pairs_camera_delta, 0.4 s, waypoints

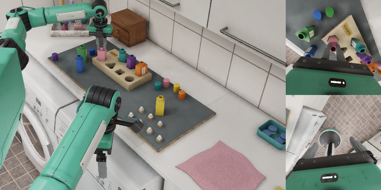R -106 176 1041, -3 78 63, -3 63 -78, 110. L -207 -242 1849, -2 77 63, 99 9 -8, 21. Base. Camera 1101, 3 -78 -63

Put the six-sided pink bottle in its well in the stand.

R: position x=+0 y=+0 z=+0 rotation rx=+0.1 ry=+0.0 rz=+0.0 | L: position x=+0 y=+7 z=+6 grip=-21 | base forward=+0 left=+0 turn_left=+0.0
